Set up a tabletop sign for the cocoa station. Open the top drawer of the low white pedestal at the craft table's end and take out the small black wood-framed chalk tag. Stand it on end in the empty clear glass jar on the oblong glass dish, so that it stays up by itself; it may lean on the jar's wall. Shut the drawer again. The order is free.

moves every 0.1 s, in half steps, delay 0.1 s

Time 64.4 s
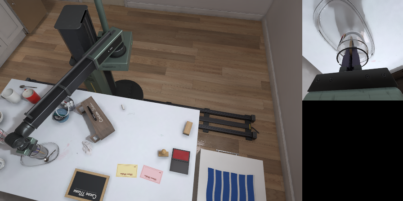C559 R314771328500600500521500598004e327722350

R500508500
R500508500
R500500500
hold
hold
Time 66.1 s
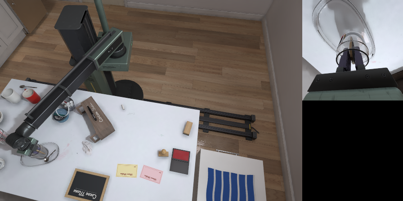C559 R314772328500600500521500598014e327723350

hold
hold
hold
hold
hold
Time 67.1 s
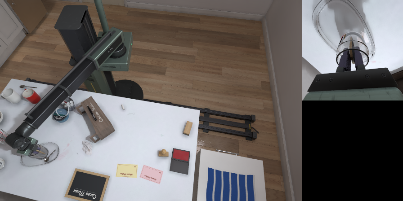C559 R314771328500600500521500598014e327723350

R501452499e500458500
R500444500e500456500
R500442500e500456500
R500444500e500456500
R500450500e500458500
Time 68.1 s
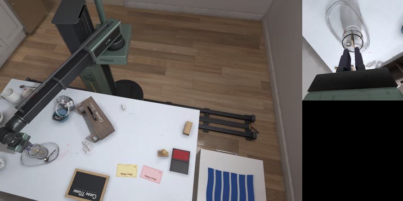C559 R314753328500600500521500598014e327704350

R509500517500500500540
R521500536500500500540
R531500554500500500540
R537500563500500500540
R535500559500500500540
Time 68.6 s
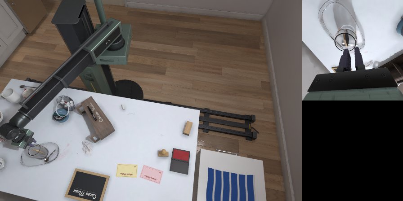C559 R318753335500600500521500598018e331704357

R528500549500500500540
R519500535501500499540
R513500524501500499533
R507500510
R503500503
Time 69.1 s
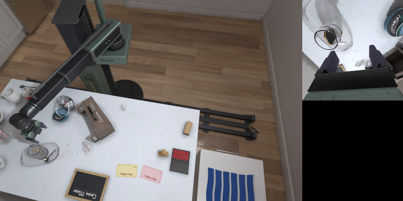C559 R325753347500600500520500598090e337704369

hold
hold
hold
hold
hold
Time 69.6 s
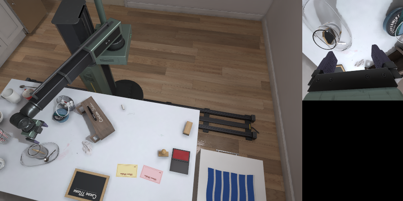C559 R325753348500600500520500598094e338704369

hold
hold
hold
hold
hold
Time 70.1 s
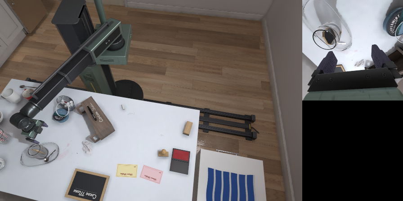C559 R325753348500600500520500598094e338704369

done
